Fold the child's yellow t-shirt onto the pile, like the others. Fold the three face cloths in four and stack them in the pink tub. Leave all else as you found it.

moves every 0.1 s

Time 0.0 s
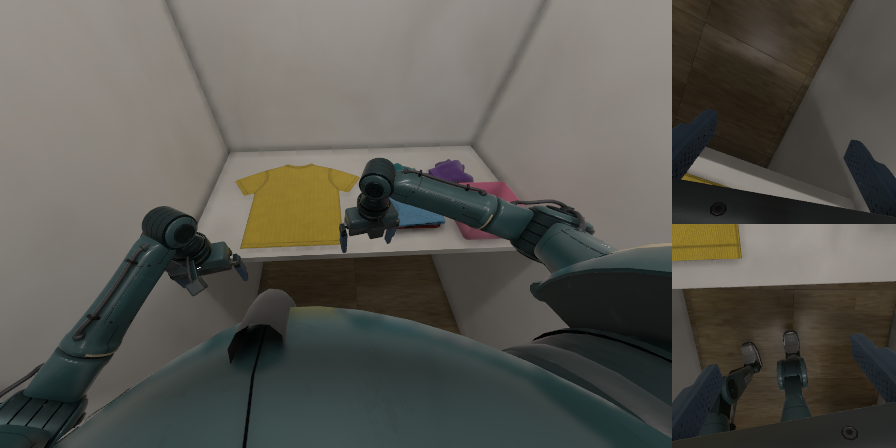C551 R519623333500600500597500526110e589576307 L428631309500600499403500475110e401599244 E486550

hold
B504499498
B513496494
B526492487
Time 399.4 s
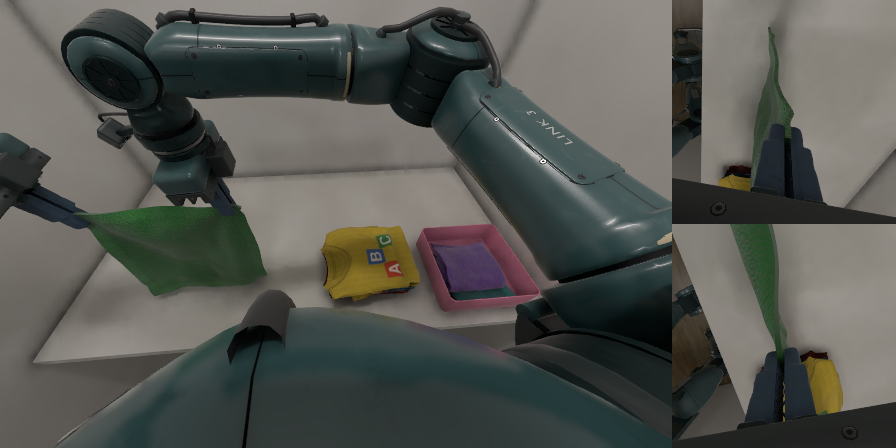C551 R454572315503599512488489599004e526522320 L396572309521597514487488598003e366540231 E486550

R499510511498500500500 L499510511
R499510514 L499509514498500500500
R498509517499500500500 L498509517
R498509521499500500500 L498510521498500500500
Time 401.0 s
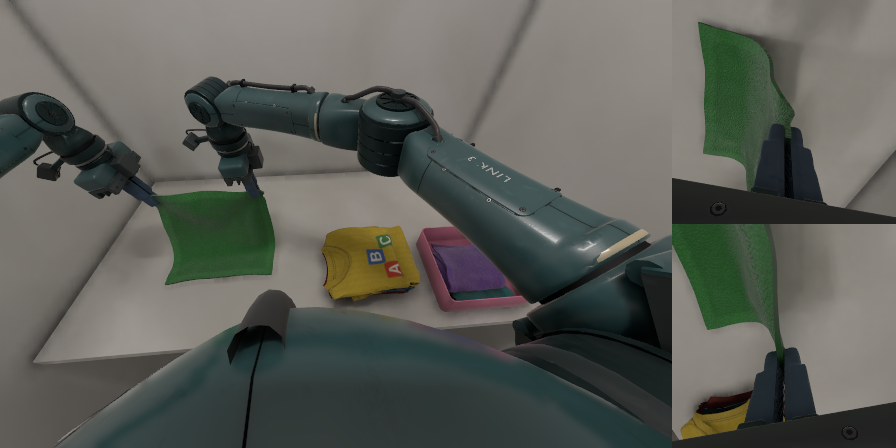C551 R450596352505600508488493599004e517538318 L392597345522597511488492599003e379548264 E486550

R498519519 L498519518
R498518516502500501500 L498518516502500501500
R498517515503500501500 L498516515
R499515513504500500500 L499515513503500500500
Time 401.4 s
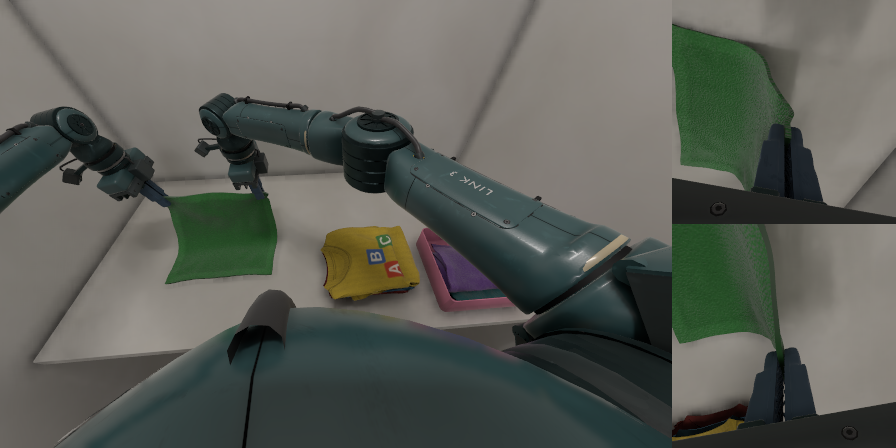C551 R449604359504599511488489599004e512542315 L391604352521597513488489599003e384551270 E486550

R498514511504500500500 L499514512504499500500
R499513509505500501500 L499513509505499501500
R499510507505500501500 L499510507504500501500
R500506505 L499506504503500500500
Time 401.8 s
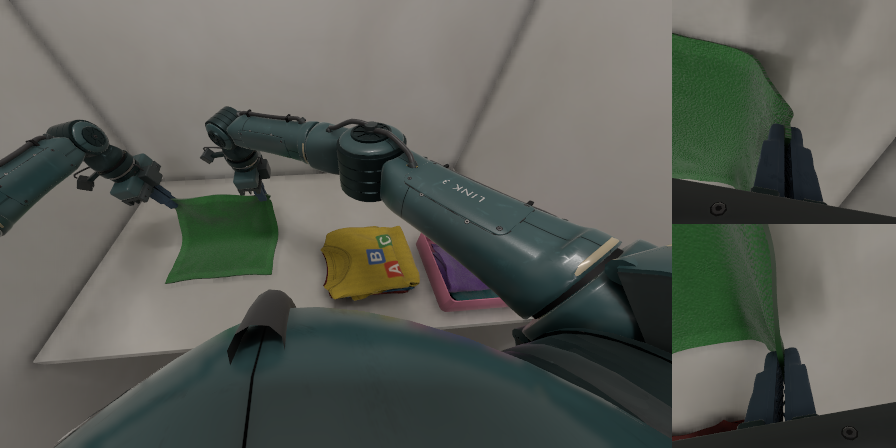C551 R448609362503598518488483598004e511545313 L390609356520596519487483598003e385554270 E486550

L500502502
hold
hold
R500500500
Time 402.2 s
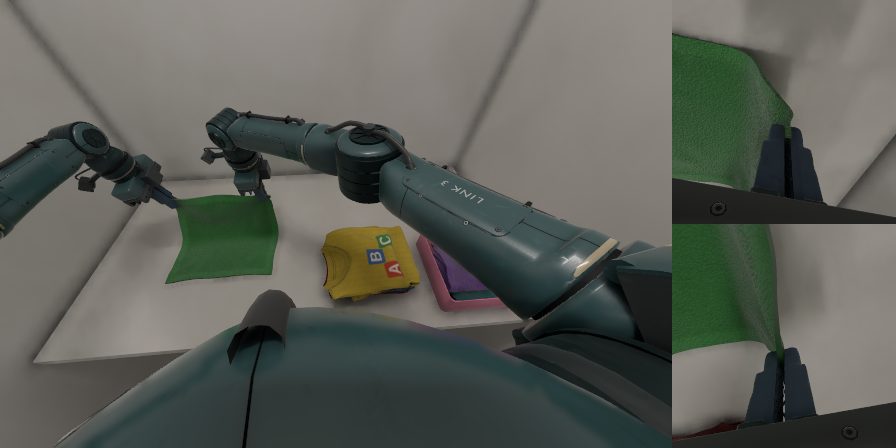C551 R448609362503598518488483598004e510546313 L390609356520596520487482598003e386554270 E486550

hold
hold
hold
R500500494503500500500e510494507 L499500496503499501500e491499490
